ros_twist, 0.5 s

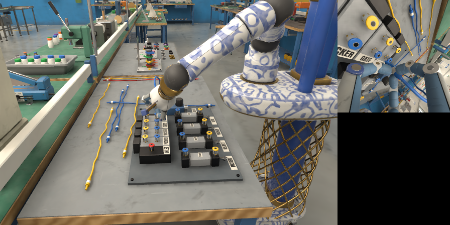R 509 175 915, 25 -67 -69, 23 -66 72, 10, tips 0 -13 131, 11 6 132, -12 7 131. Base. Camera 495 999 1309, -4 -89 -45, -100 4 -1

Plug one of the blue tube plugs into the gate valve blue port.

twist: {linear: {x: 0.000, y: 0.000, z: 0.000}, angular: {x: 0.00, y: 0.00, z: 0.00}}
gripper: {position: 0.000}
thumb: {thumb_x: 0.000, thumb_y: 0.000, thumb_z: 0.000}
index: {index_x: 0.000, index_y: 0.000, index_z: 0.000}
middle: {middle_x: 0.000, middle_y: 0.000, middle_z: 0.000}
cmd_vel: {linear: {x: 0.000, y: 0.000}, angular: {z: 0.000}}
